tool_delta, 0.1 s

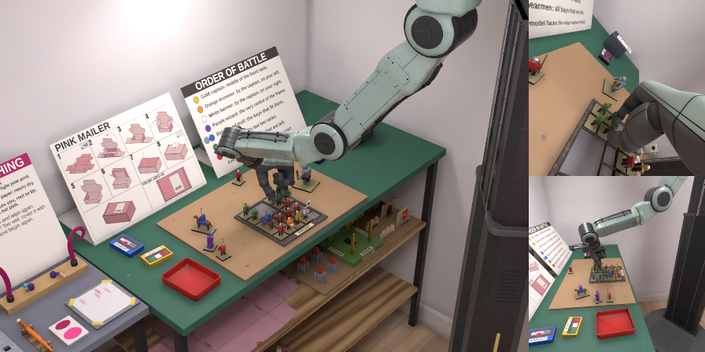R 30 1311 1890, 20 98 -10, 74 -8 67, 4, tips 19 39 148, 22 71 150, 8 54 76, -13 51 68. Base. Camera 1370, -1 55 83, 100 1 0

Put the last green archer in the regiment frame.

R497500483500500500504t500497500i499504500m500499500r500500500 B500500500
